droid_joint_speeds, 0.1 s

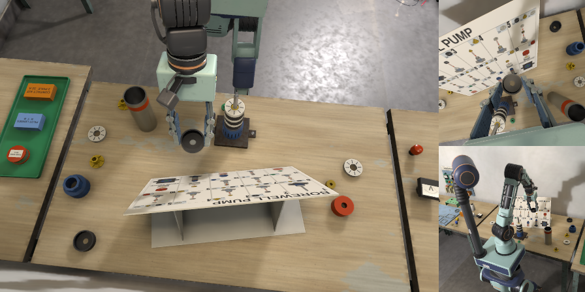R joints 21 21 27 113 -18 33 15, 539 15 231, 28 1 -96, 4 -100 0, 51. Torso joints 366. Base. Camera 799 93 784, -40 -3 -92, -10 99 1

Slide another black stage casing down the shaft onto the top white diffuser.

[-0.25, -0.48, 0.12, 0.45, 0.13, 0.00, 0.34, 0.66, 0.000, 0.000, 0.000, 0.00]
